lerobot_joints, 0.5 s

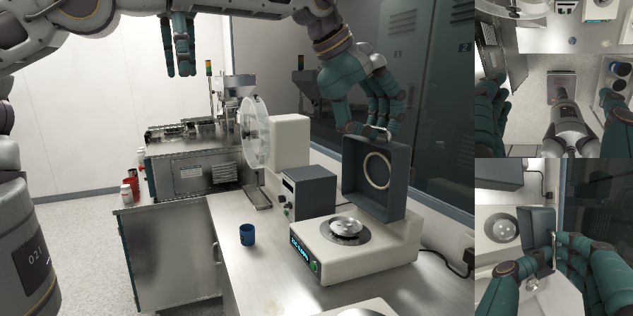R joints -13 62 -19 36 -4 51 2, 1104 -154 383, 55 2 -84, 84 3 55, 0, tips 0 -15 229, 37 14 234, 0 13 234, -37 13 234. L joints -23 19 -4 82 -18 86 111, 640 135 566, 0 0 -100, 0 -100 0, 202, tips 0 120 232, 37 -117 234, 0 -117 234, -37 -117 234. Torso joints 228. Camera 601 -747 543, 20 93 -30, 97 -23 -6
{"right_j1.pos": -12.7, "right_j2.pos": 61.6, "right_j3.pos": -19.3, "right_j4.pos": 36.4, "right_j5.pos": -4.2, "right_j6.pos": 51.1, "right_j7.pos": 1.8, "right_grip.pos": 0, "right_thumb_x.pos": 0.0, "right_thumb_y.pos": -15.3, "right_thumb_z.pos": 229.1, "right_index_x.pos": 36.8, "right_index_y.pos": 13.5, "right_index_z.pos": 233.8, "right_middle_x.pos": 0.0, "right_middle_y.pos": 13.3, "right_middle_z.pos": 233.9, "right_ring_x.pos": -36.8, "right_ring_y.pos": 13.3, "right_ring_z.pos": 233.8, "left_j1.pos": -22.8, "left_j2.pos": 18.9, "left_j3.pos": -4.5, "left_j4.pos": 81.8, "left_j5.pos": -17.7, "left_j6.pos": 86.0, "left_j7.pos": 110.7, "left_grip.pos": 100, "left_thumb_x.pos": 0.0, "left_thumb_y.pos": 119.6, "left_thumb_z.pos": 231.8, "left_index_x.pos": 36.8, "left_index_y.pos": -116.9, "left_index_z.pos": 234.5, "left_middle_x.pos": 0.0, "left_middle_y.pos": -116.9, "left_middle_z.pos": 234.5, "left_ring_x.pos": -36.8, "left_ring_y.pos": -116.9, "left_ring_z.pos": 234.5, "t1.pos": 228.0}

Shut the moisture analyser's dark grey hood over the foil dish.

{"right_j1.pos": -19.0, "right_j2.pos": 48.5, "right_j3.pos": -23.4, "right_j4.pos": 67.8, "right_j5.pos": -4.6, "right_j6.pos": 30.0, "right_j7.pos": 2.7, "right_grip.pos": 0, "right_thumb_x.pos": 0.0, "right_thumb_y.pos": 4.9, "right_thumb_z.pos": 219.4, "right_index_x.pos": 36.9, "right_index_y.pos": 0.5, "right_index_z.pos": 228.9, "right_middle_x.pos": 0.0, "right_middle_y.pos": 0.9, "right_middle_z.pos": 228.7, "right_ring_x.pos": -36.9, "right_ring_y.pos": 0.4, "right_ring_z.pos": 228.8, "left_j1.pos": -22.8, "left_j2.pos": 18.8, "left_j3.pos": -4.5, "left_j4.pos": 81.9, "left_j5.pos": -17.7, "left_j6.pos": 85.9, "left_j7.pos": 110.7, "left_grip.pos": 100, "left_thumb_x.pos": 0.0, "left_thumb_y.pos": 119.6, "left_thumb_z.pos": 231.8, "left_index_x.pos": 36.8, "left_index_y.pos": -116.9, "left_index_z.pos": 234.5, "left_middle_x.pos": 0.0, "left_middle_y.pos": -116.9, "left_middle_z.pos": 234.5, "left_ring_x.pos": -36.8, "left_ring_y.pos": -116.9, "left_ring_z.pos": 234.5, "t1.pos": 228.2}
